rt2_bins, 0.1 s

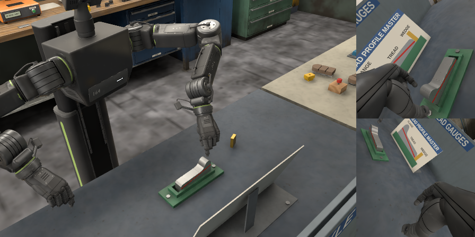R 383 -421 151, 0 1 -100, 95 30 0, 27, tips 13 12 105, 12 67 106, 5 37 62, -8 34 55, -18 33 50. L 546 17 108, 0 0 -100, -78 62 0, 27, tips 13 -12 105, 12 -66 105, 5 -37 62, -8 -33 55, -18 -32 50. Base. Camera 1003 -657 806, -53 63 -57, 79 61 -5

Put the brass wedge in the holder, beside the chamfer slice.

0 128 128 128 128 128 128 168 128 128 128 128 128 128 128 128 128 128 128 128 128 128 128 130 146 128 128 126 109 169 128 128 128 128 128 128 128 128 128 128 128 128 128 128 128 128 128 128
